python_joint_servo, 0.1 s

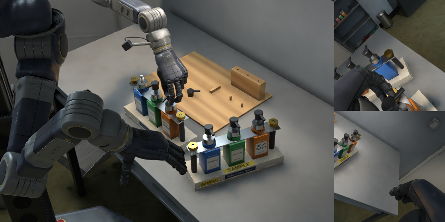R joints 106 57 -40 99 81 -108 -35, 271 -521 384, 0 0 -100, 98 20 0, 96, tips 15 -12 123, 21 106 124, 4 106 125, -13 107 122, -28 104 102. L joints 36 55 -95 100 61 -55 -11, 399 -19 185, 0 0 -100, -28 96 0, 34, tips 16 -22 124, 24 -72 125, 6 -70 124, -10 -41 59, -21 -40 54. Torso joints 703. Base. Camera 212 -1287 1160, 10 77 -63, 98 -19 -7
right.servo_j([1.858, 0.998, -0.698, 1.723, 1.413, -1.893, -0.612])
right.gripper.move(0.096)
right.move_thumb(0.015, -0.012, 0.123)
right.move_index(0.021, 0.106, 0.124)
right.move_middle(0.004, 0.106, 0.125)
right.move_ring(-0.013, 0.107, 0.122)
right.move_little(-0.028, 0.104, 0.102)
left.servo_j([0.636, 0.954, -1.656, 1.746, 1.065, -0.967, -0.196])
left.gripper.move(0.034)
left.move_thumb(0.016, -0.022, 0.124)
left.move_index(0.024, -0.072, 0.125)
left.move_middle(0.006, -0.070, 0.124)
left.move_ring(-0.010, -0.041, 0.059)
left.move_little(-0.021, -0.040, 0.054)
torso.move(0.703)
base.move(0.000, 0.000, 0.000)

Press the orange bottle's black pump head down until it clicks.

left.gripper.move(0.035)
left.move_thumb(0.015, -0.021, 0.124)
left.move_index(0.023, -0.071, 0.125)
left.move_middle(0.006, -0.072, 0.124)
left.move_ring(-0.010, -0.041, 0.063)
left.move_little(-0.021, -0.039, 0.058)
